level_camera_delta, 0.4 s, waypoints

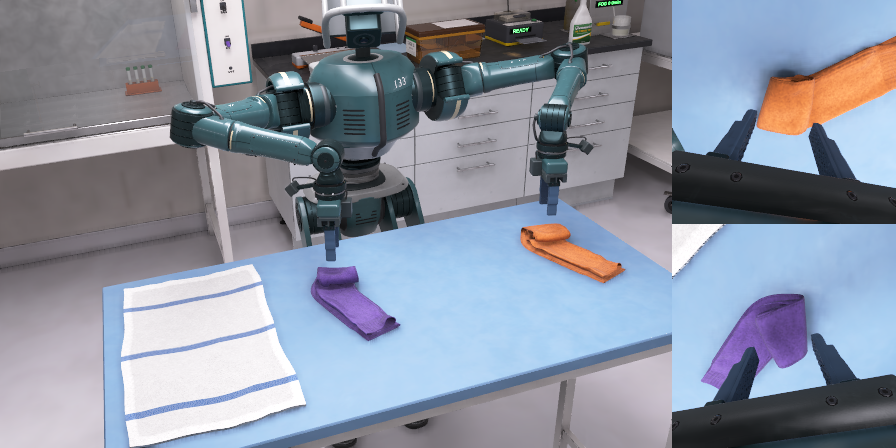R -47 716 1294, -1 100 -9, 9 9 99, 62. L 462 714 1455, 0 100 -7, -3 -7 -100, 62. Base. Camera 1648, -2 45 89, 100 5 0

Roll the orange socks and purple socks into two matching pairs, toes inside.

R503549513479511502501 L499550513479508502501 B500499500
